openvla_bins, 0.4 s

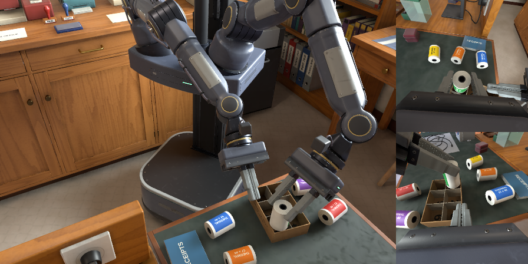R 133 151 801, 23 94 -26, -96 18 -23, 0. L 177 159 705, -65 75 9, -53 -54 66, 39. Camera 659, 1 -78 -63

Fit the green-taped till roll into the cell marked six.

128 128 128 128 128 128 0 133 95 141 128 128 128 81
